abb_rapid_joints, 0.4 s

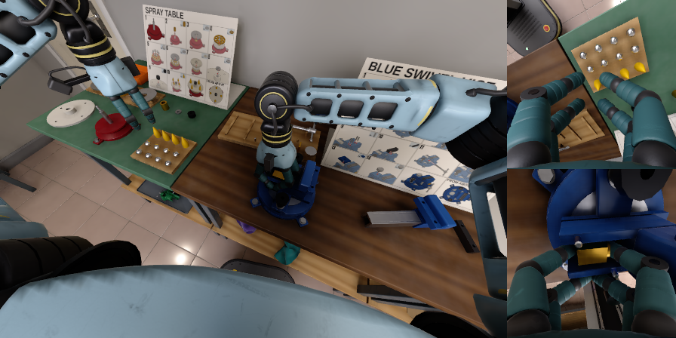R joints 102 14 -96 102 -70 92 10, 350 -1 70, -17 -12 -98, -23 -96 16, 26, tips 18 -22 130, 19 20 130, -19 7 126, -19 -7 126. L joints 106 77 -81 111 -77 111 89, 399 350 181, 0 0 -100, 62 79 0, 16, tips 19 17 131, 19 -16 131, -19 -16 131, -19 16 131. Torso joints 618. Base. Camera 123 16 456, 55 10 -83, 19 -98 0
T_ROB_R: MoveAbsJ [102.1,14.4,-96.3,101.9,-70.1,92.0,10.3], vmax, fine, tool0;
T_ROB_R: g_MoveTo 26.0;
T_ROB_R: Set_thumb [18.4,-21.7,130.5];
T_ROB_R: Set_index [18.6,20.4,130.4];
T_ROB_R: Set_middle [-18.6,6.8,126.0];
T_ROB_R: Set_ring [-18.6,-6.6,126.0];
T_ROB_L: MoveAbsJ [105.9,76.6,-80.8,111.0,-77.1,111.3,89.0], vmax, fine, tool0;
T_ROB_L: g_MoveTo 16.0;
T_ROB_L: Set_thumb [18.8,16.6,131.0];
T_ROB_L: Set_index [18.6,-15.6,130.7];
T_ROB_L: Set_middle [-18.6,-16.0,130.8];
T_ROB_L: Set_ring [-18.6,15.7,130.9];
Set_torso [618.4];
Set_base [0.0,0.0,0.0];

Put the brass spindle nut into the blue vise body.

T_ROB_R: MoveAbsJ [102.1,14.5,-96.3,102.0,-70.1,92.0,10.3], vmax, fine, tool0;
T_ROB_R: g_MoveTo 35.0;
T_ROB_R: Set_thumb [18.4,-27.2,130.6];
T_ROB_R: Set_index [18.6,25.9,130.6];
T_ROB_R: Set_middle [-18.6,12.2,126.3];
T_ROB_R: Set_ring [-18.6,-11.9,126.1];
T_ROB_L: Set_thumb [19.3,15.8,131.1];
T_ROB_L: Set_index [18.6,-16.0,130.8];
T_ROB_L: Set_middle [-18.6,-16.3,130.9];
T_ROB_L: Set_ring [-18.6,16.1,131.0];
Set_base [-0.1,-0.1,0.0];
